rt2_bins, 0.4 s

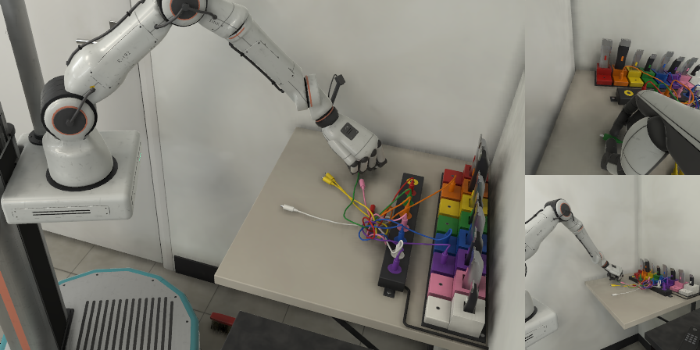R 811 106 3, 31 27 -91, 66 -75 1, 0, tips 25 51 154, 26 78 156, 10 64 89, -15 60 80, -31 60 72. Base. Camera 392 -1119 919, 8 79 -61, 100 -9 2

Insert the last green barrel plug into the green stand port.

0 126 128 151 124 124 180 254 127 122 131 127 133 132 128 128 128 128 129 127 128 128 128 128 128 128
